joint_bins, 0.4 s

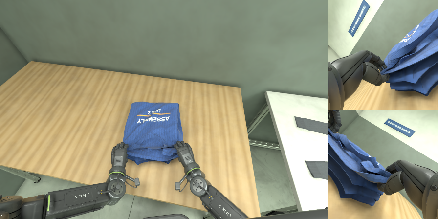R joints -15 19 -32 93 -105 -21 119, 425 -97 68, 66 16 -74, 72 18 67, 11, tips 13 29 103, 18 53 104, 4 53 104, -11 54 102, -23 54 92. L joints 27 39 -93 93 -58 -69 120, 443 140 68, 64 -2 -77, -76 3 -64, 15, tips 13 -29 103, 18 -56 105, 3 -57 105, -11 -56 102, -23 -58 92. Torso joints 891. Base. Head -6 52. Camera 127 -7 755, 62 -6 -78, -10 -99 0

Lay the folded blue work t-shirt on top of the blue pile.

119 131 126 135 125 123 129 143 128 116 127 128 135 129 128 134 128 128 135 128 128 135 128 117 132 133 135 120 125 125 152 128 138 127 128 125 128 128 125 128 128 125 128 128 125 128 128 128 128 128 128 128
